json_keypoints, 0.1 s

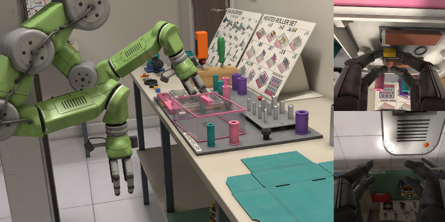R 139 -174 686, 0 0 -100, 0 100 0, 59, tips 18 -38 147, 18 37 147, -18 38 147, -18 -37 147. L 464 151 818, 43 0 -90, 0 100 -1, 20, tips 18 18 146, 18 -18 146, -18 -10 144, -18 10 144. Base. Camera 51 -1343 1245, 18 94 -29, 98 -21 -6
{"right": {"points": [138.7, -173.9, 806.0, 138.9, -213.7, 686.0, 138.8, -134.2, 686.0], "thumb": [18.4, -38.1, 146.7], "index": [18.4, 37.4, 146.8], "middle": [-18.4, 37.8, 146.6], "ring": [-18.4, -37.4, 146.8]}, "left": {"points": [411.4, 151.6, 925.9, 463.5, 171.2, 817.7, 463.6, 131.3, 817.9], "thumb": [18.3, 17.9, 146.3], "index": [18.4, -18.0, 146.3], "middle": [-18.4, -10.1, 144.1], "ring": [-18.4, 10.3, 144.2]}, "base": [0.0, 0.0, 0.000]}

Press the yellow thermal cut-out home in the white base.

{"right": {"points": [138.7, -173.8, 806.1, 138.8, -213.9, 686.1, 138.8, -133.8, 686.1], "thumb": [18.4, -37.9, 146.7], "index": [18.4, 37.8, 146.8], "middle": [-18.4, 37.7, 146.7], "ring": [-18.4, -37.8, 146.8]}, "left": {"points": [411.4, 151.6, 924.4, 463.3, 172.0, 816.2, 463.5, 130.6, 816.4], "thumb": [18.3, 18.9, 146.3], "index": [18.4, -19.0, 146.3], "middle": [-18.4, -13.3, 145.2], "ring": [-18.4, 13.5, 145.2]}}
